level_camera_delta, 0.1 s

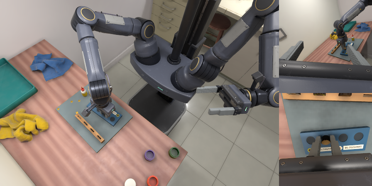R -132 790 336, -2 100 -3, -82 0 58, 23. L 253 492 268, -100 7 -5, -1 44 90, 110. Base. Camera 841, 5 86 50, 100 -5 0

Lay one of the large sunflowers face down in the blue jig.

R501506500500500500498 L500500500500500500500 B500500500
